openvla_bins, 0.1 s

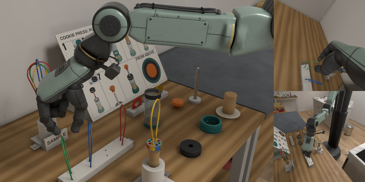R -161 82 704, 2 85 53, -99 10 -11, 9, tips 20 36 149, 21 76 150, 8 52 89, -13 48 80. Camera 567, 0 -89 -46

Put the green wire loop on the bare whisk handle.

126 133 131 128 127 127 21 128 128 128 128 128 128 128 128 128 128 128 128
